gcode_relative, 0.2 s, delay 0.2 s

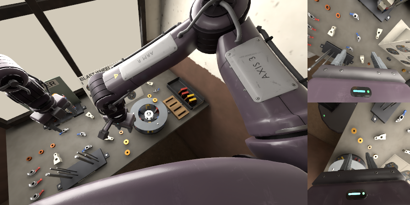R 367 68 949, 0 0 -100, 47 89 0, 42. L 437 306 985, 0 0 -100, 81 -59 0, 78. Base. Camera 126 -13 1478, 55 -12 -83, -21 -98 0

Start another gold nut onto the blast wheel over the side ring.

T1 G91 G1 X-1.2 Y2.2 Z-37.0 A0.2 B-0.1 C2.0 S42.4
T2 G91 G1 X0.4 Y-0.2 Z-0.1
